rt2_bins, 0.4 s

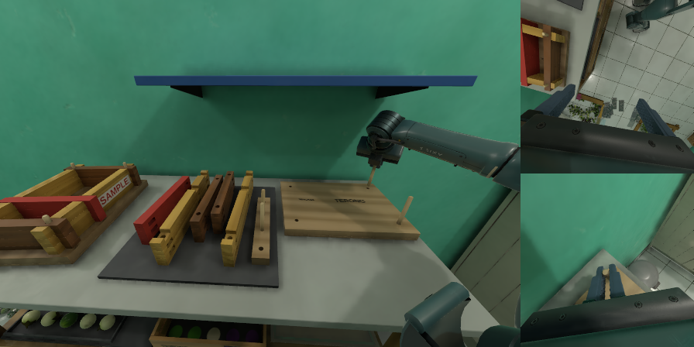R 481 -617 976, 33 -59 -73, -87 -49 -1, 9. L 400 422 1156, 0 -1 -100, -94 34 0, 110. Base. Camera 113 -36 1239, 81 -34 -47, -39 -92 0

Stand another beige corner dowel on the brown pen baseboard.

0 127 128 124 128 128 128 255 128 128 128 128 128 128 0 128 128 128
